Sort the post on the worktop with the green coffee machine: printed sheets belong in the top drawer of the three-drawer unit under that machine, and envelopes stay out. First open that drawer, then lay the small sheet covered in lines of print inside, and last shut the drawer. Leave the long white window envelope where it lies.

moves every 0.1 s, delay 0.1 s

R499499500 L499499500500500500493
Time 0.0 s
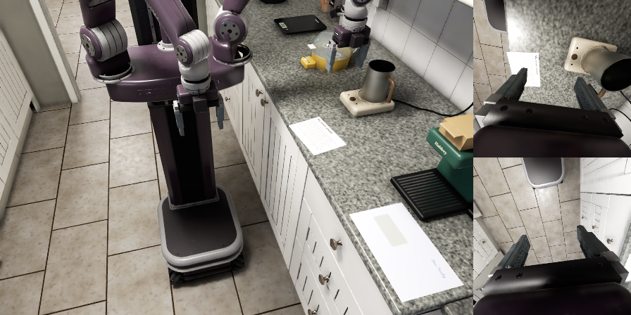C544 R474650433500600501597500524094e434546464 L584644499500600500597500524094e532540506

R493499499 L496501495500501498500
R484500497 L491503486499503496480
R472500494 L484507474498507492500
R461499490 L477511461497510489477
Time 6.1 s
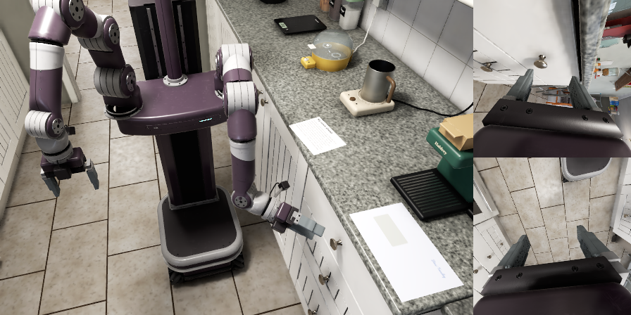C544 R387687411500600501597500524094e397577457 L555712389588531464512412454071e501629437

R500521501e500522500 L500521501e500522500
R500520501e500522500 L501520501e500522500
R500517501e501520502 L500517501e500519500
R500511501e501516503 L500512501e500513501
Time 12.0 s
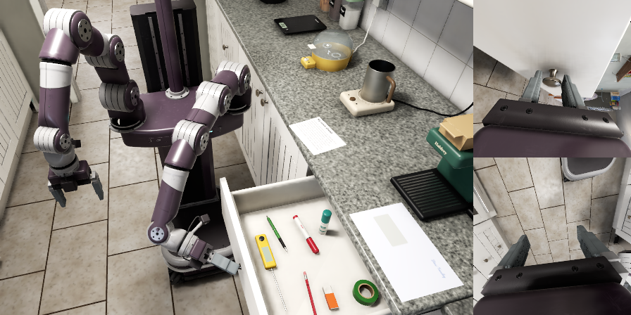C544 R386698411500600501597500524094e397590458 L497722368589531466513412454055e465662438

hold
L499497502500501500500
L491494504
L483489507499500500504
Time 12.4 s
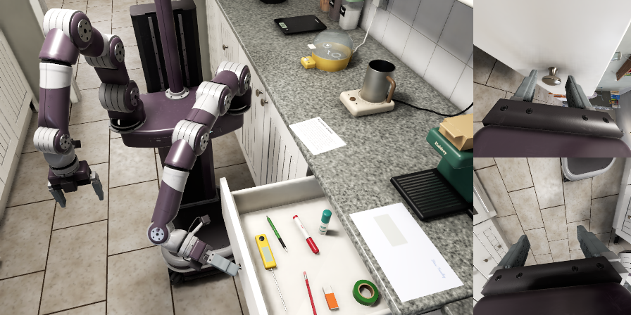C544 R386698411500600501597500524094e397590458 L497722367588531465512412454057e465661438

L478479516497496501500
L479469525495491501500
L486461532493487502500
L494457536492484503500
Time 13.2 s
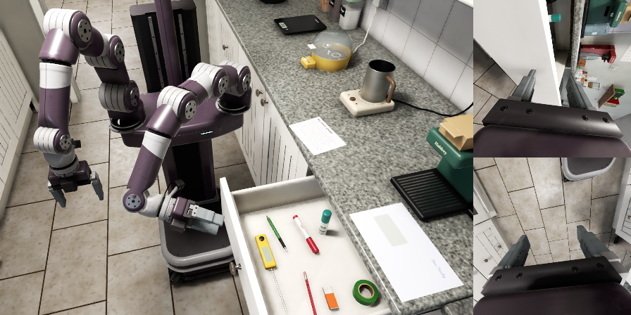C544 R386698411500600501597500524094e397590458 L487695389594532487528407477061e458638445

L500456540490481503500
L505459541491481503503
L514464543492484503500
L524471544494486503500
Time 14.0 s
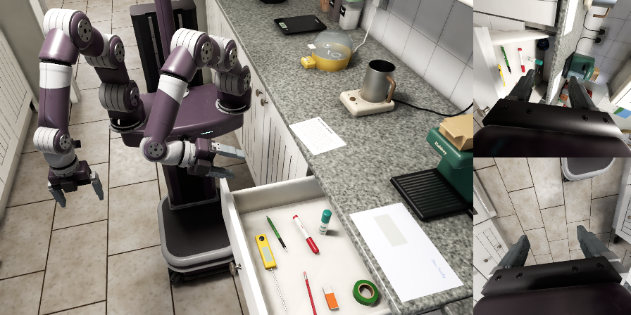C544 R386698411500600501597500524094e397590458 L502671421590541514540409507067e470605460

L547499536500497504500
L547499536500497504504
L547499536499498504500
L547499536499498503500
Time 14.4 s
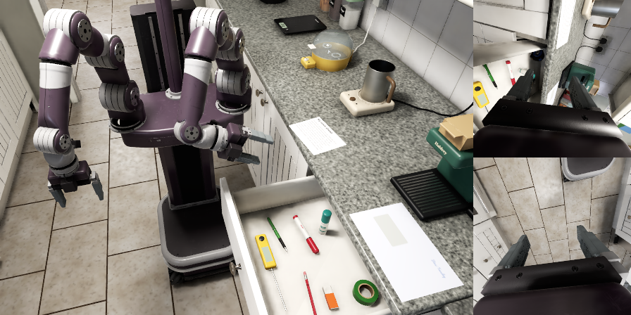C544 R386698411500600501597500524094e397590458 L521671436588545516545411509071e482595469

L547499536499498503500
L547499536500498503504
L546498536500498504500
L547498536499498504500
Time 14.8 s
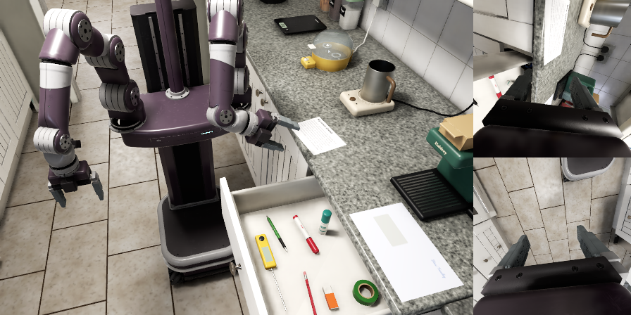C544 R386698411500600501597500524094e397590458 L540671450585550518549413510075e492589480

L546499536499498503500
L547499536499498503504
L545499535500498503500
L544498534500498502500
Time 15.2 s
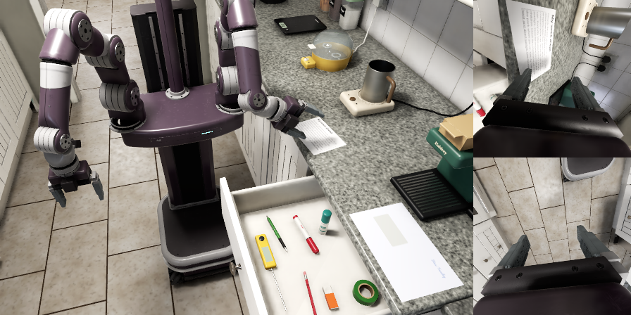C544 R387697411500600501597500524094e397590458 L560671464581555519553416513079e500585491

L535498527500499502500
L524498520
L513499511
hold
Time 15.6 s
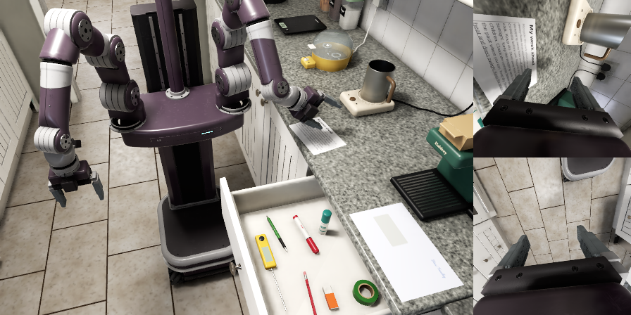C544 R387697411500600501597500524094e397590458 L573671473579557520556418514079e503584498

hold
hold
L500499501
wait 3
L500505501
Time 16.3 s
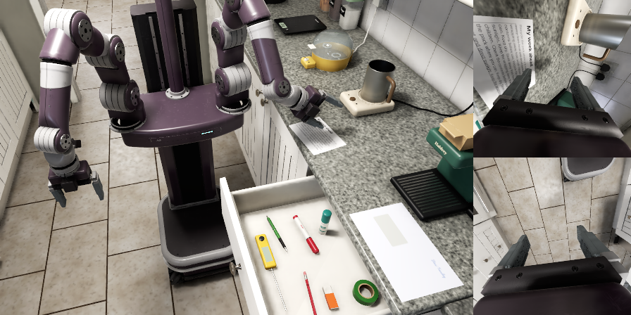C544 R387697411500600501597500524094e397590458 L573671474580557520555418514079e504584498

L500512502
L501515502
L501514501
L500512501
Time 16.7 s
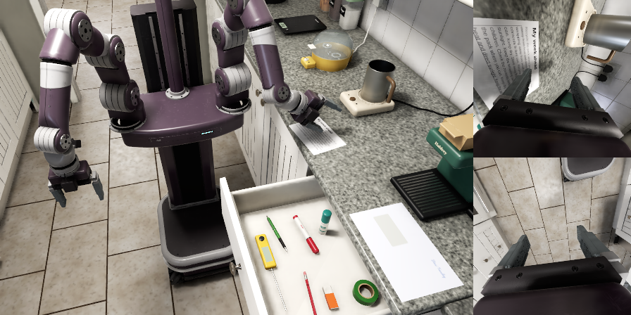C544 R387697411500600501597500524094e397590458 L573676474580557520555418514079e506585495

L500510501
L500508501
L500507501
L499505501
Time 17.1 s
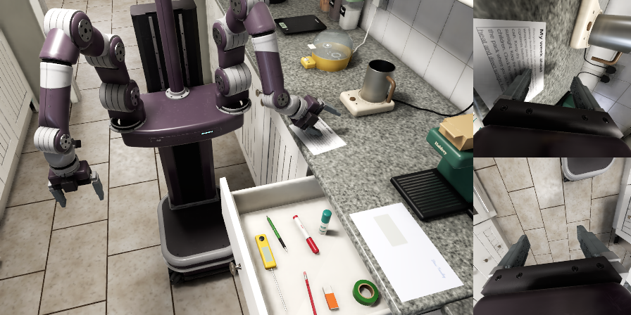C544 R387697411500600501597500524094e397590458 L574679474580557520555418514078e508587492

L500505501500500501503
hold
hold
hold
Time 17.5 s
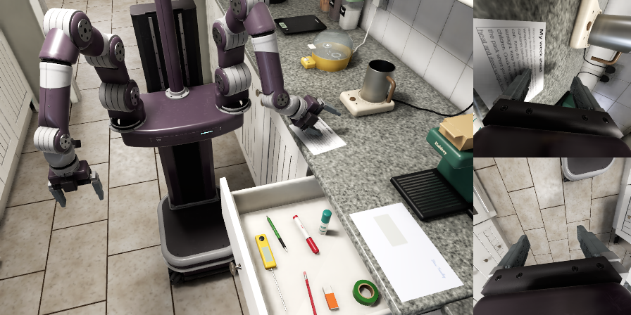C544 R386698411500600501597500524094e397590458 L574679474580556520555417514079e508587491

hold
L497504498
L494504495
L491504491
L489504489
L489504487499500501500
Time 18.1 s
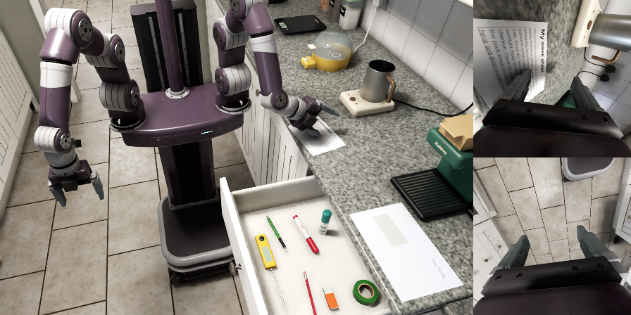C544 R386697411500600501597500524094e397590458 L572679473580556520555417513079e507587490

L490504487
L491504488
L490504488
L492504489
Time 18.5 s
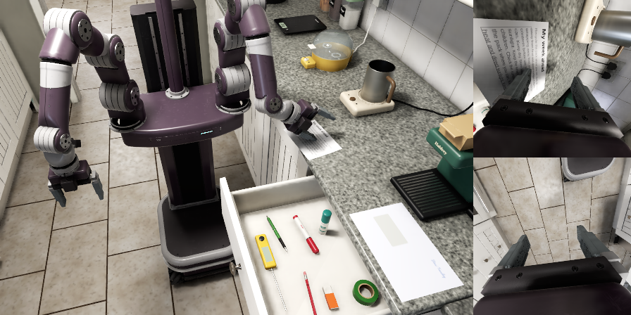C544 R386697411500600501597500524094e397590458 L567679468580557520555418514080e506588488

L494504491
hold
L499504498
hold
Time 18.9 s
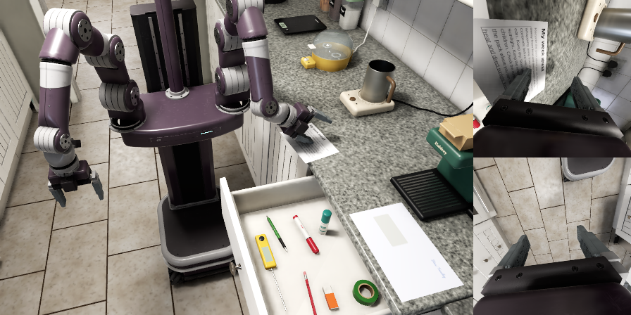C544 R386697411500600501597500524094e397590458 L565679465580556521555417514079e505588486

hold
L499493500
L497483501
L488480499500499498500
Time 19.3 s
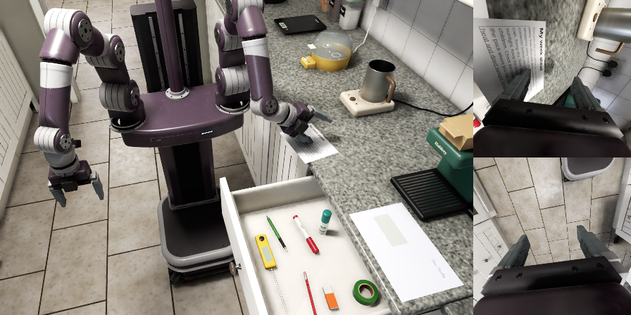C544 R387698411500600501597500524094e397590458 L564677465580557520555418513081e505587487

L476486496501497494500
L467493492502496491500
L462498491503496490500
L460501491504496490500
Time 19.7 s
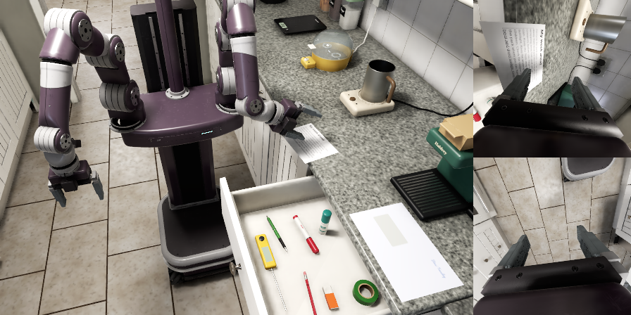C544 R387697411500600501597500524094e397590458 L554672462584549524547413514081e500586487

L459502491504496490500
L459504491504496489500
L462507492504496488500
L475518495504497487500
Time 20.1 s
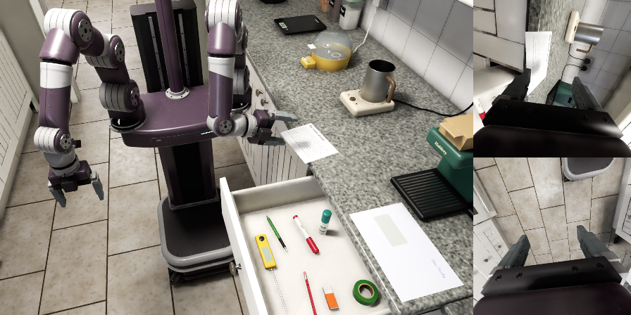C544 R387697411500600501597500524094e397590458 L537673458589534531532406511081e491592475

L488529499505498487500
L498530501504499489500
L501524502503500492500
L502513502
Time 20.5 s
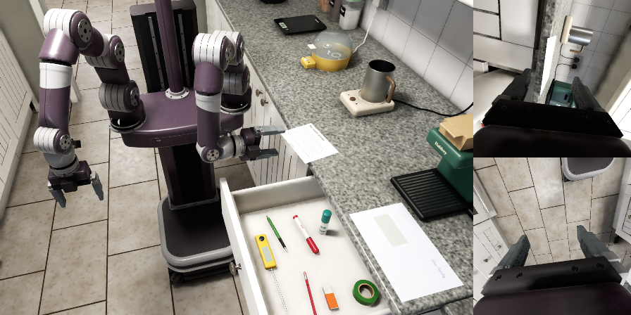C544 R386698411500600501597500524094e397590458 L532683457593516534515401506081e483607458

hold
hold
hold
L506499504
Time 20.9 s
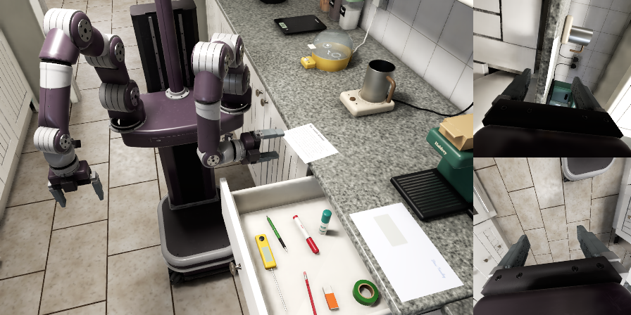C544 R386697411500600501597500524094e397590458 L533686457593514534513401505081e482612455

L512498507
L516498509
L518498509
L519499509
